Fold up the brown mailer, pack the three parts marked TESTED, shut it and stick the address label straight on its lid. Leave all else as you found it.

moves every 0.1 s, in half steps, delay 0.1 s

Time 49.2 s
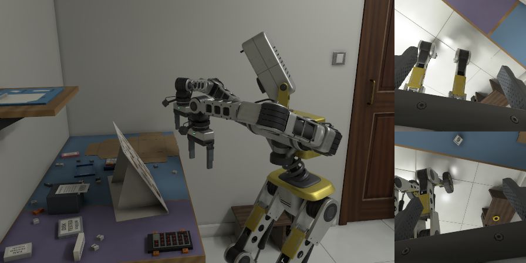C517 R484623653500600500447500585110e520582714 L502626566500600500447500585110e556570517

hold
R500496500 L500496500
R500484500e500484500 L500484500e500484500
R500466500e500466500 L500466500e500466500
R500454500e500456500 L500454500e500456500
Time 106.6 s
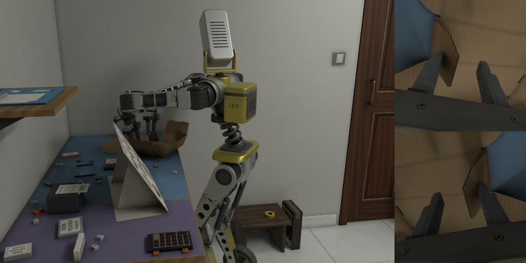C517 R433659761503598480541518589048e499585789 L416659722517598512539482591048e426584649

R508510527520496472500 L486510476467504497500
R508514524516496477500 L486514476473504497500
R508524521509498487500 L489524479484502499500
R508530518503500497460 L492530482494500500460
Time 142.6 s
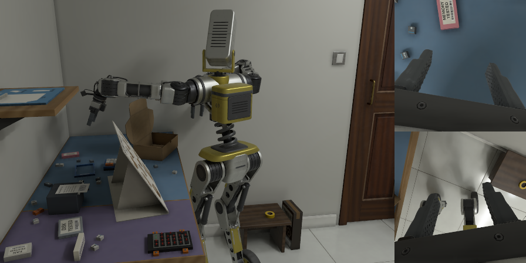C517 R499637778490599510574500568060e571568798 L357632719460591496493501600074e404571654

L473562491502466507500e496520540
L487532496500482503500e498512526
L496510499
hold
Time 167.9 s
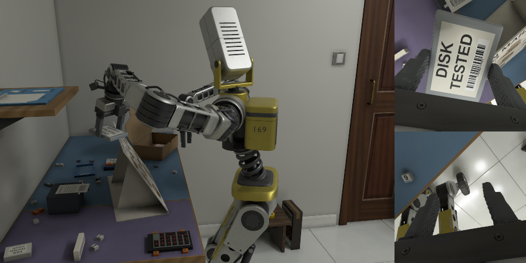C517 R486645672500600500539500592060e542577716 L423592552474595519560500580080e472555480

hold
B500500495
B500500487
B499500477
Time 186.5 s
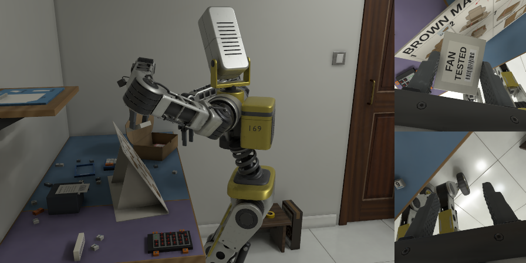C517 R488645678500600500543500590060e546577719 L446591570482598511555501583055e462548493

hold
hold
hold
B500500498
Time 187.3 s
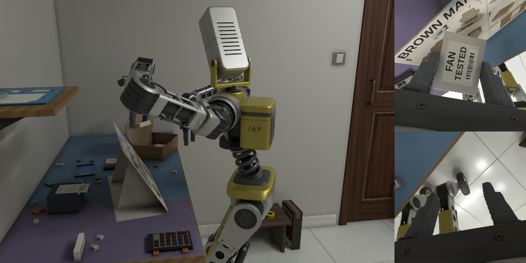C517 R491645679500600500546500589060e549577719 L445591573483598512558500581055e460548495

R501500501 B498500461
L501500501 B498500455
B497500448
L499500501500502500500 B497500442
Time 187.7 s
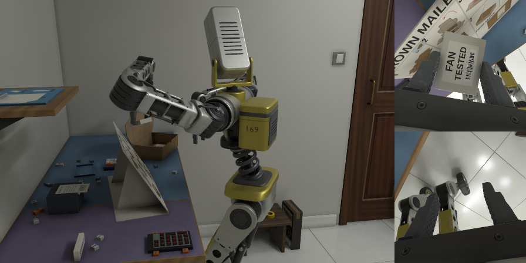C517 R504645685500600500557500582060e565577717 L445591585485598514568500573055e451548504

B497500436
B497500432
B496501428
B496501424
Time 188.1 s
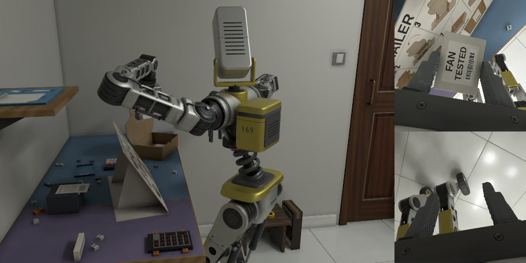C517 R529645690500600500574500567060e598577706 L449591607489598517583500555055e434548529

R501500499 B496500422
L501500501 B496500420
B496500419
B496500419
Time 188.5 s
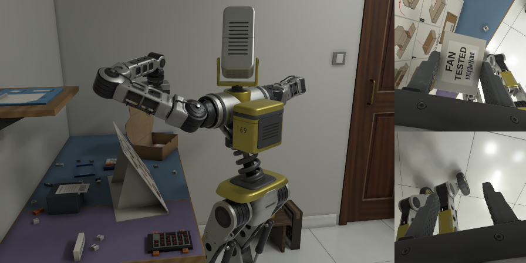C517 R556645689500600500588500547060e627577687 L458591628493598520594500533055e425548556

B496500420
B496501421
B496501424
B496500427
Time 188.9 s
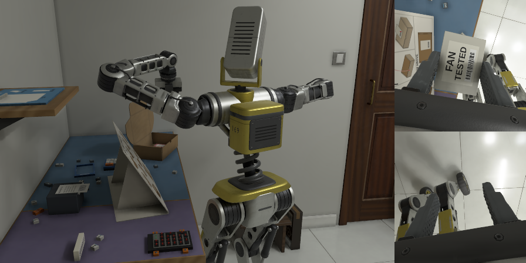C517 R579645682500600500596500527060e645577669 L470591644497598521599500512055e422548578

B497500430
B497500435
B497500440
L499498499 B497500446
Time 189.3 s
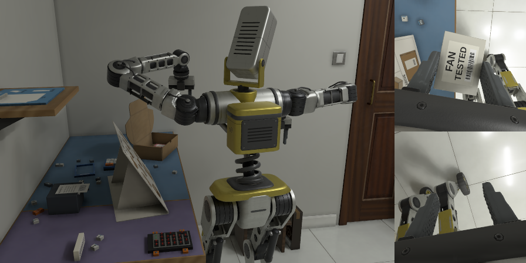C517 R599645672500600500600500506060e662577644 L485591657502598521600500491055e424548603

B498500452
B498500459
R499500501 B498500466
L499500499 B498500474
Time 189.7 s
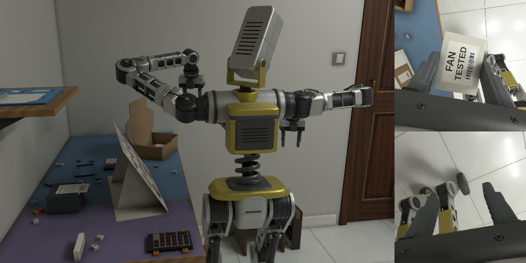C517 R612645661500600500600500490060e671577621 L497591665505598520597500476055e430548622

B499500482
B500500490
R499500501 B502500497
B507500500
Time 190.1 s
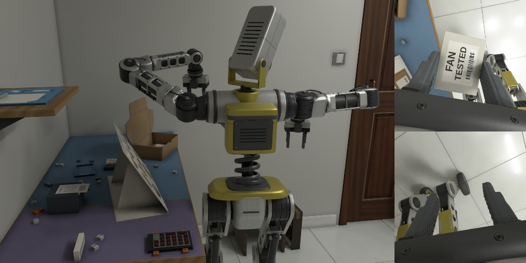C517 R615645659500600500599500487060e672577617 L500591666506598520596500472055e431548627

B517500500
B528500500
L499502504 B537500500
B545500500
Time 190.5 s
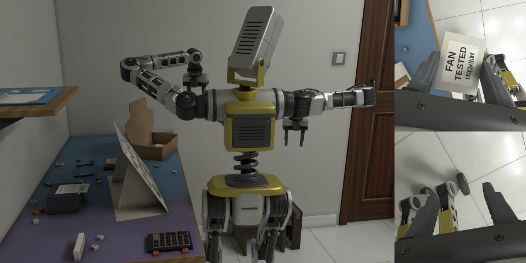C517 R615645670500600500599500487060e672577628 L499591677506598520596500472055e431548637

B552500500
B558500499
B562500499
B565500500
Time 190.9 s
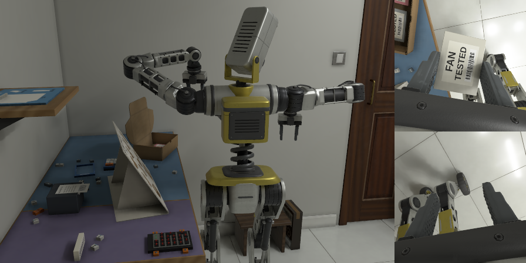C517 R614645695500600500599500487060e671577653 L499591702506598520596500472055e430548663

B566500500
B566500500
B564500500
B560500500
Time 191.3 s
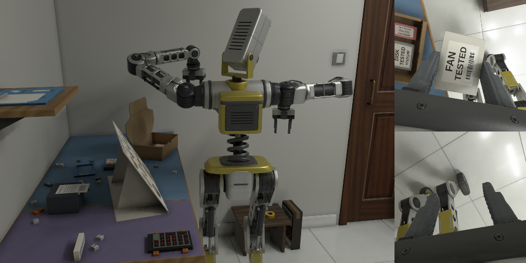C517 R613645725500600500599500487060e670577682 L497591732506598520596500472055e429548692

B555500500
B550500500
B543500500
B534500500
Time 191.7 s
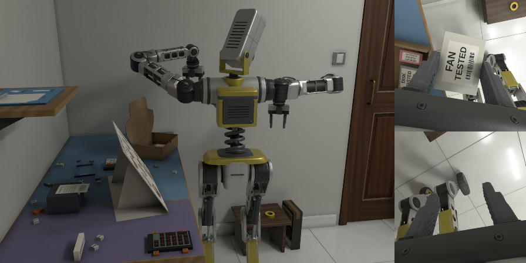C517 R612645745500600500599500487060e669577700 L497591752506598520596500472055e428548710

B524500500
B514500500
hold
B500500505
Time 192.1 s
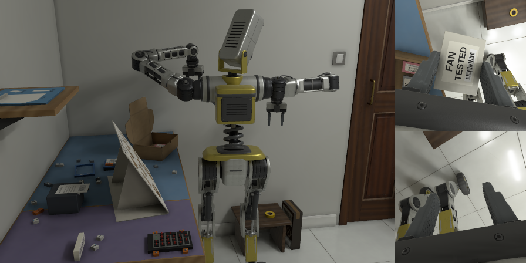C517 R612645755500600500599500487060e669577712 L496591762506598520596500472055e428548722

B500500513
B500500522
L499500501500498500500 B500500531
B501500539
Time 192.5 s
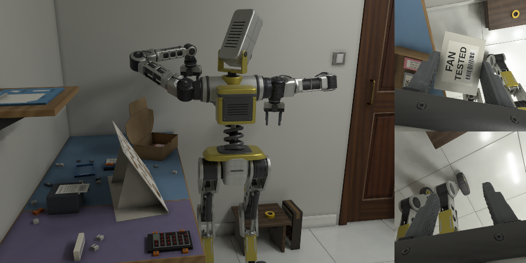C517 R607645758500600500600500493060e666577720 L491591758504598520598500479055e425548714

B501500546
R499500501 B500500553
R499500501 L499500499 B500500560
B500500565
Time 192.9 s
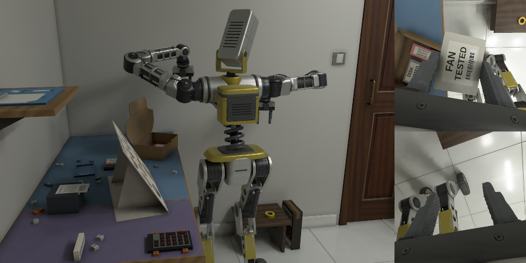C517 R595645767500600500600500507060e660577734 L480591751501598521600500493055e422548701

B500500570
B500500574
B500500577
B500500579
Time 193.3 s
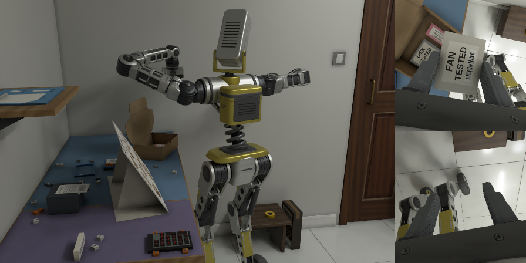C517 R570645777500600500595500531060e640577764 L464591733496598521598500518055e419548667

B500500580
B500500579
B500500578
B500500577
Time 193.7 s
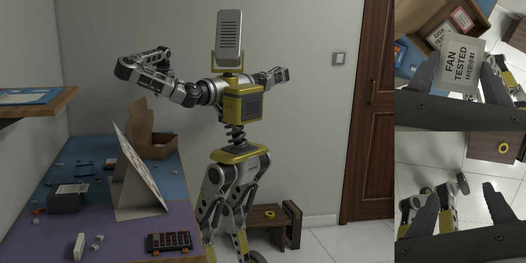C517 R545645781500600500584500554060e616577786 L452591712491598519591500541055e426548637

B500500575
B500500571
B500500566
B500500560
